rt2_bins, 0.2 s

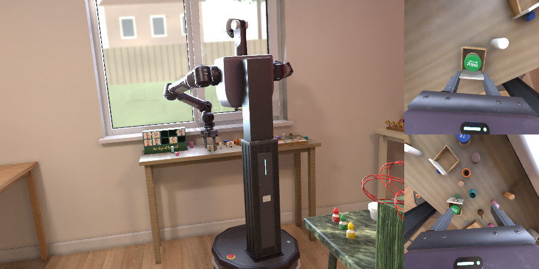R 427 -202 120, 1 0 -100, 71 -71 0, 90. L 407 104 33, 0 0 -100, -70 -71 0, 51. Base. Camera -1496 730 481, 94 -28 -17, -30 -95 -7

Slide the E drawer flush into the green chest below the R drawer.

0 128 128 128 128 128 128 46 128 129 142 128 128 128 155 128 128 128
